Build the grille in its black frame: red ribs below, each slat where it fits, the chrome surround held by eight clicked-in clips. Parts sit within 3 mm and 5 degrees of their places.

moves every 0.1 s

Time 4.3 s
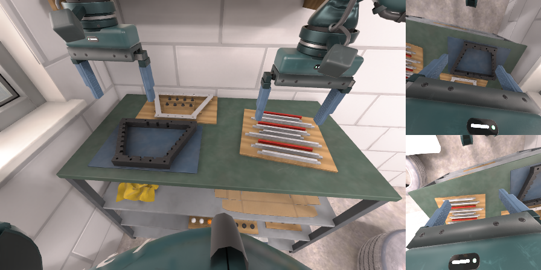C543 R544551314500600499401500511110e609508278 L459543326500600500401500512110e395501287 E506543

hold
B501500503
B502499512
B504499525
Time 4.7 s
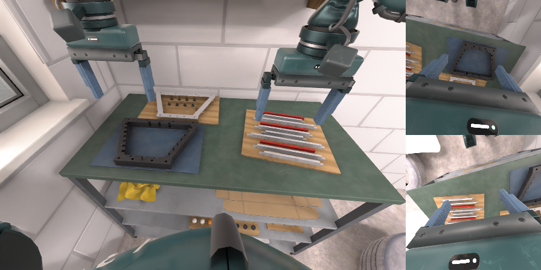C543 R544551315500600499401500511110e608508278 L459543326500600500401500512110e395501287 E506543

B505498537
B507498548
B509497557
B511497565
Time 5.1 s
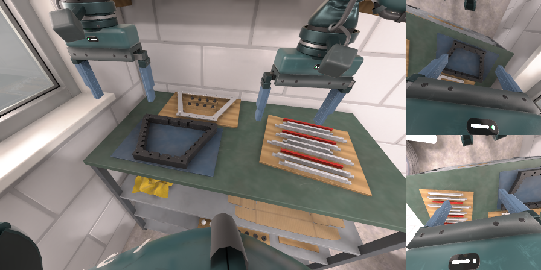C543 R544551315500600499401500511110e609508274 L459543326500600500401500512110e396501289 E506543

B512496572
B512496576
B512496578
B512497578
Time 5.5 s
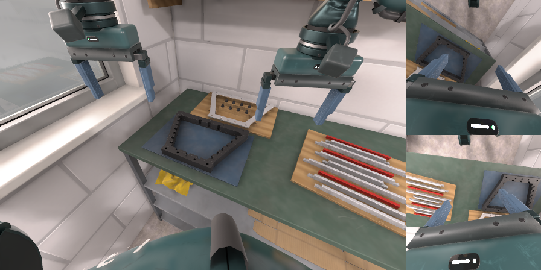C543 R544551315500600499401500511110e608508278 L459543326500600500401500512110e395501287 E506543

B512497576
B512497573
B511496567
B509497560
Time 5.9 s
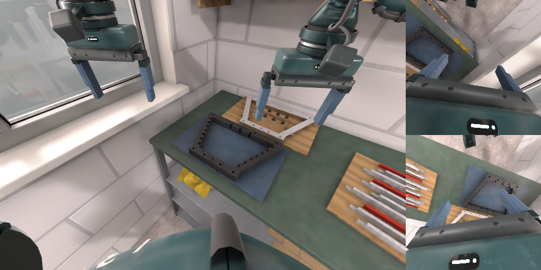C543 R544551314500600499401500511110e609508275 L459543326500600500401500512110e396501288 E506543

B507497550
B506498539
B505499528
B503499516
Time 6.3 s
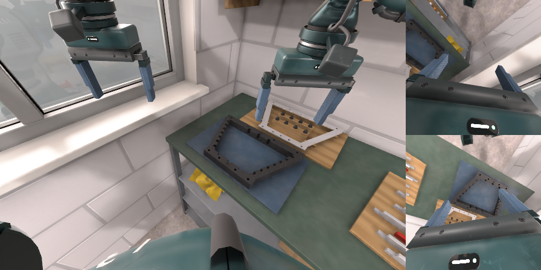C543 R544551314500600499401500511110e608508278 L459543326500600500401500512110e395501287 E506543

hold
hold
hold
hold
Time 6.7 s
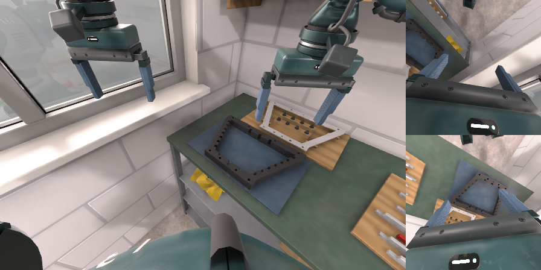C543 R544551314500600499401500511110e608508278 L459543326500600500401500512110e395501287 E506543

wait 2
E499500
E484502
E455504
E421507
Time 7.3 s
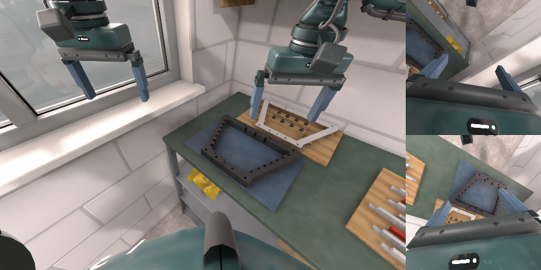C544 R539551317500600499400500505110e605507284 L453543323500600500400500506110e392501280 E503543

E393510
E380512
E385511
E409509
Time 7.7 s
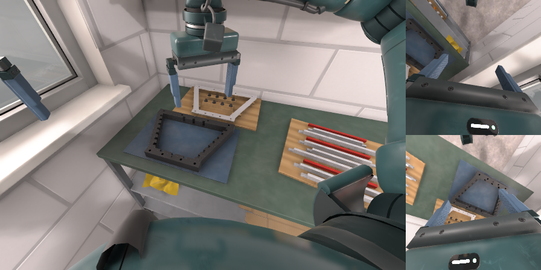C546 R501550326500600499406500465110e575507322 L419542297500600500406500466110e380500233 E480546

E444505
hold
hold
hold
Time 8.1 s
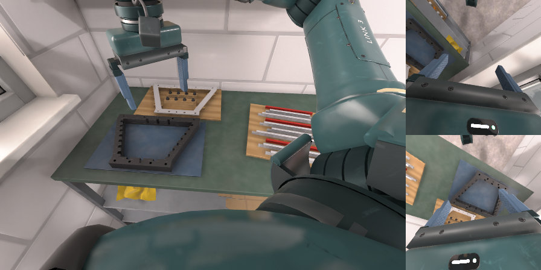C547 R477549323500600499418500443110e549506338 L405542275500600500418500443110e383499203 E465547

hold
hold
hold
R508508504499506500460
R517517509498513499460
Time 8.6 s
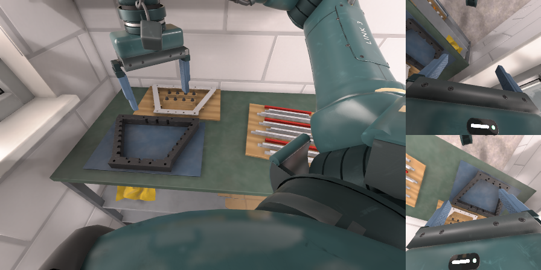C547 R479552324501600498415500448105e550507338 L405542274500600500418500443110e383499203 E465547

R522522512498516499460
R522522512498516499460
R522521511498517499460
R523521512498518499460
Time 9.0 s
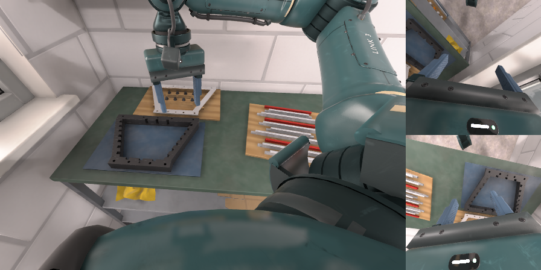C547 R488561329501600495404500470069e560513339 L405542274500600500418500443110e383499203 E465547

R526522513498519499460
R528522513497520499460e531513494
R531522513497522500500
R535521514497524500500
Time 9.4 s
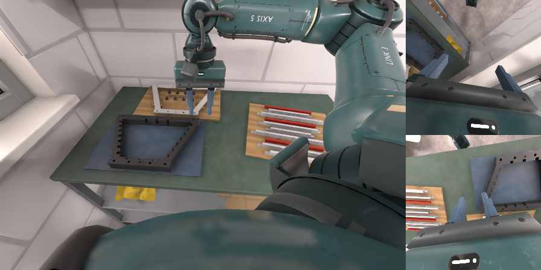C547 R499569334500600491400500497037e573519336 L405542274500600500418500443110e383499203 E465547

R541521515496527500500
R545519516496529501500
R549515515496531502500
R551510513496531502500
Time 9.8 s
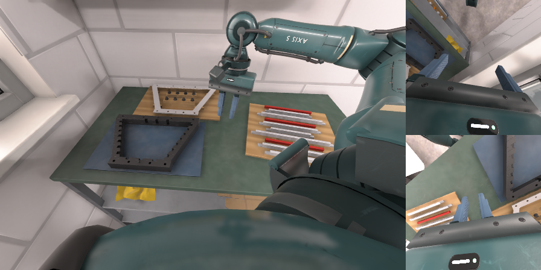C547 R520577341492599486410499544024e593529327 L405542274500600500418500443110e383499203 E465547

R552506511496531502500
R552504508496531502500
R552503505497531502500
R553503502497531503500e528526454
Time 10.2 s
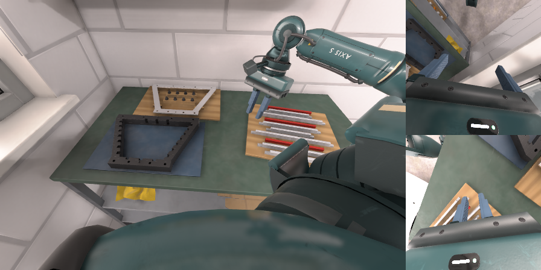C547 R542579344482598487439500580024e609539309 L405542274500600500418500443110e383499203 E465547

R552503499498531504500e524528451
R552504496498531504500e519528450
R552504493498531503500e515520449
R552504490499531504500e512512446
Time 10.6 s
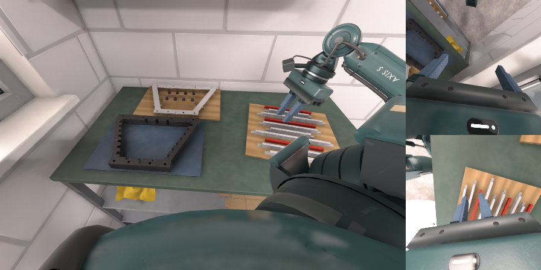C547 R564581342471596495482500598024e618550288 L405542274500600500418500443110e383500203 E465547

R552505489499530504500e510501445
R550509490500529503500
R540517492500523502500
R527524495500516502500
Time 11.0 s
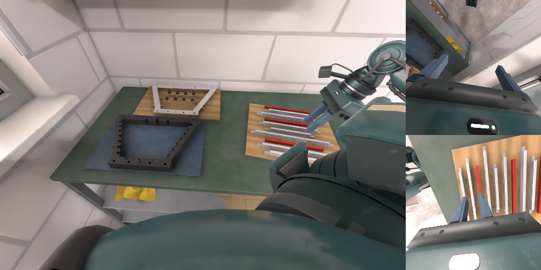C547 R583586339467594507520500598024e620552266 L405542274500600500418500443110e383499203 E465547

R514518498500508501500
R505507499
hold
hold
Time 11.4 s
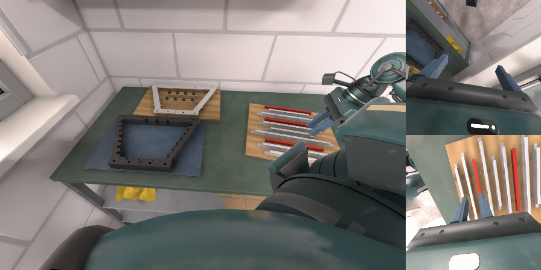C547 R585589338467594508524500597024e620553262 L405542274500600500418500443110e383499203 E465547

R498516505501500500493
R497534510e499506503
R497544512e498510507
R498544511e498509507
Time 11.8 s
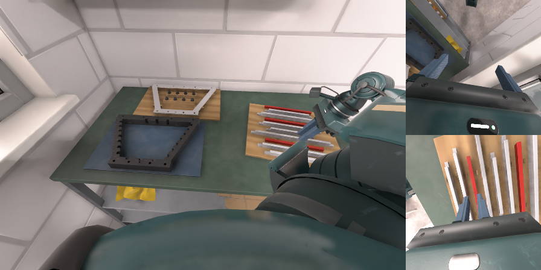C547 R584603342467594509524500597017e620555264 L405542274500600500418500443110e383499203 E465547

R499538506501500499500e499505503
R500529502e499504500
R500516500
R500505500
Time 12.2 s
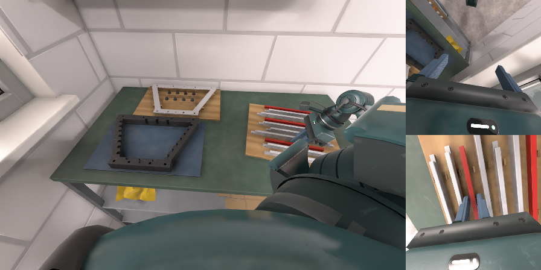C547 R584614343467594510524499597017e619557265 L405542274500600500418500443110e383499203 E465547

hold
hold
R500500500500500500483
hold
